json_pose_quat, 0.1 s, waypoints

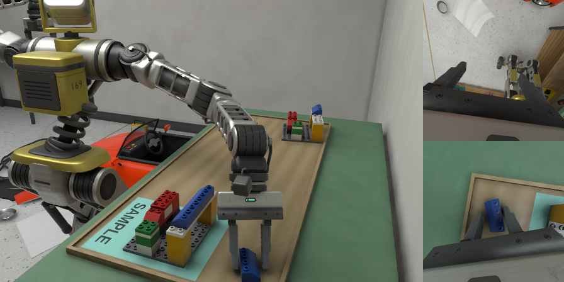R -392 -684 847, -43 -16 -89, -35 94 0, 42. L 288 364 1073, 0 0 -100, 0 -100 0, 110. Base. Camera -891 -794 1272, 87 32 -37, 34 -94 0
{"right": {"position": [-0.392, -0.684, 0.847], "rotation": [0.233, 0.173, -0.956, 0.043], "gripper": 0.042}, "left": {"position": [0.288, 0.364, 1.073], "rotation": [0.000, 1.000, 0.000, 0.000], "gripper": 0.110}, "base": [0.000, 0.000, 0.000]}

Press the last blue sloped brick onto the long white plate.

{"right": {"position": [-0.392, -0.684, 0.846], "rotation": [0.231, 0.173, -0.957, 0.043], "gripper": 0.021}}
